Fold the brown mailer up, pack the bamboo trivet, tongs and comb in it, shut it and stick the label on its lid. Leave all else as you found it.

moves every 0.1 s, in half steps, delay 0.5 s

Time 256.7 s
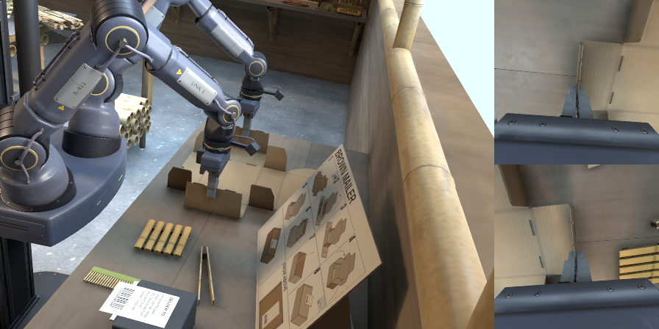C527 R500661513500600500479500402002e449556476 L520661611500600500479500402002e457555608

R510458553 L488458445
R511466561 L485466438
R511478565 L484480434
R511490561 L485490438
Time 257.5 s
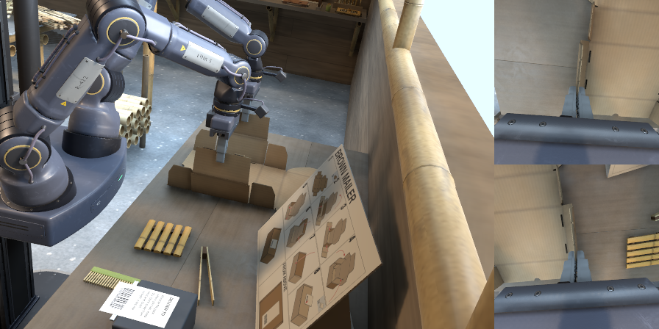C527 R503642528500600499479499402002e446553482 L517642596500600501480501402002e447549605

R483522424 L513524573
R484532430 L512532567
R489524455 L506524544
hold
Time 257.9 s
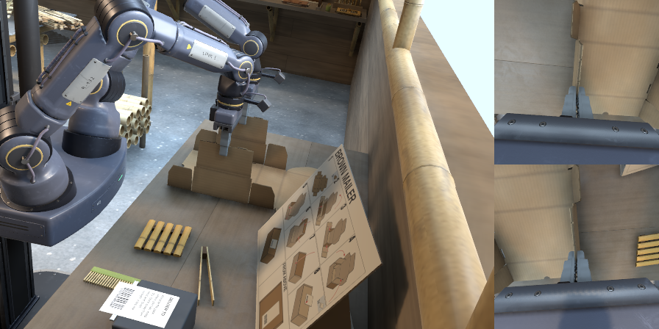C527 R504642534500600500479500402002e448555487 L516642590500600501479501402002e447548603

hold
hold
R498500498498500500534 L498498500502500500512
hold
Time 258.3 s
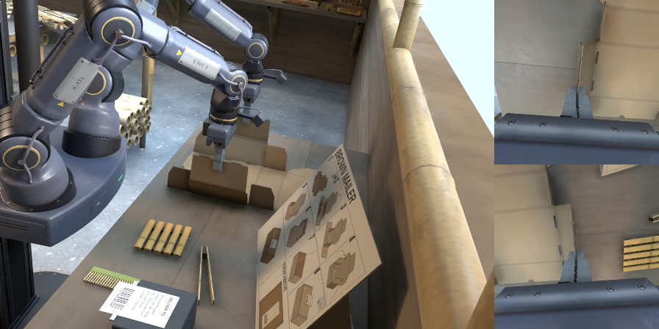C527 R501647522500600501480501402002e445553479 L518646603500600499479499402002e449550606

hold
hold
R498498498
hold
hold
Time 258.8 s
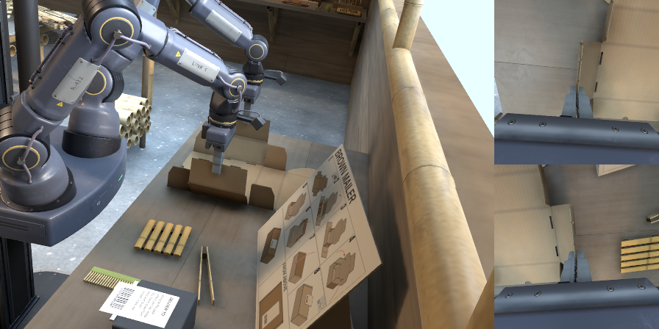C527 R501648519500600500480500402002e445553478 L519648605500600500480500402002e450550606

hold
R498492502 L496492499
R500460512502498500500 L485462496
R502432528502492500500 L469434494500506500500
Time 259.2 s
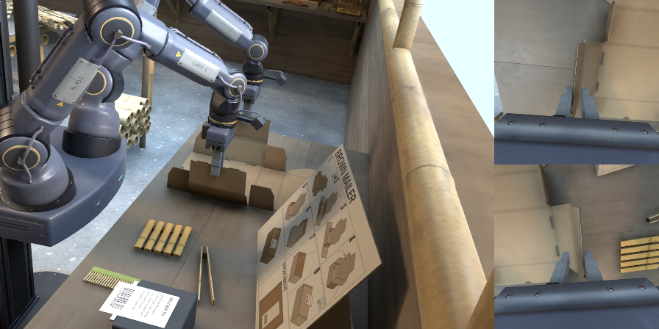C527 R501648519500600500480500402031e445553478 L519648605500600500480500402014e450550606

R503444550500468498500 L445446494500530500500
R506474568500444500500 L426480492500554500500
R509498576500430500500 L418506494500566500500
R511504575500430500500 L418512492500568500500
